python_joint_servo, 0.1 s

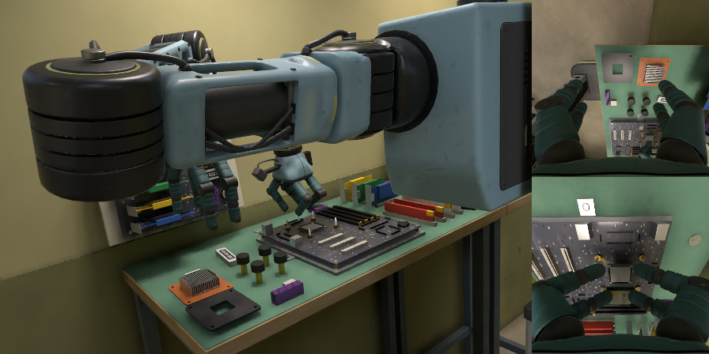R joints 89 2 -97 83 -91 88 -99, 424 55 65, 0 -10 -100, 100 0 0, 31, tips 19 -24 111, 19 23 111, -19 17 108, -19 -18 108. L joints 97 99 -81 141 -78 101 42, 293 332 172, 0 0 -100, 100 0 0, 100, tips 19 58 131, 19 -58 131, -19 -58 131, -19 58 131. Torso joints 691. Base. Camera -279 592 350, 81 -54 -22, -57 -82 -11
right.servo_j([1.561, 0.039, -1.693, 1.449, -1.584, 1.540, -1.731])
right.gripper.move(0.031)
right.move_thumb(0.019, -0.024, 0.111)
right.move_index(0.019, 0.023, 0.111)
right.move_middle(-0.019, 0.017, 0.108)
right.move_ring(-0.019, -0.018, 0.108)
left.servo_j([1.685, 1.734, -1.408, 2.461, -1.368, 1.756, 0.741])
left.gripper.move(0.100)
left.move_thumb(0.019, 0.058, 0.131)
left.move_index(0.019, -0.058, 0.131)
left.move_middle(-0.019, -0.058, 0.131)
left.move_ring(-0.019, 0.058, 0.131)
torso.move(0.691)
base.move(0.000, 0.000, 0.000)

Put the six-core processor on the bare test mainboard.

right.servo_j([1.570, 0.046, -1.687, 1.454, -1.580, 1.549, -1.628])
right.gripper.move(0.093)
right.move_thumb(0.019, -0.058, 0.131)
right.move_index(0.019, 0.059, 0.132)
right.move_middle(-0.019, 0.052, 0.135)
right.move_ring(-0.019, -0.052, 0.136)
